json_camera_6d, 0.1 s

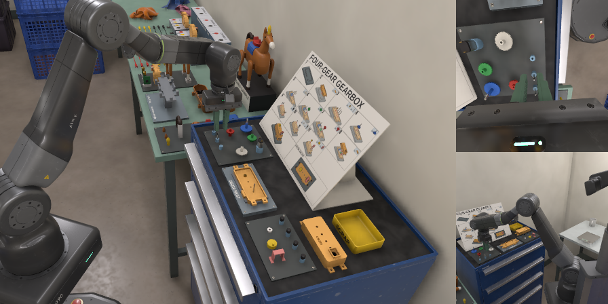R -22 -81 1213, -5 79 62, -95 15 -27, 16. Base. Camera 771, 6 -78 -62
{"arm": {"position": [-0.022, -0.081, 1.213], "rotation": [0.304, 0.600, -0.740, -0.951, 0.149, -0.270], "gripper": 0.016}, "base": [0.000, 0.000, 0.000]}

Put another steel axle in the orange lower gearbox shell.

{"arm": {"position": [-0.030, -0.083, 1.230], "rotation": [0.305, 0.603, -0.737, -0.951, 0.149, -0.271], "gripper": 0.016}, "base": [0.000, 0.000, 0.000]}
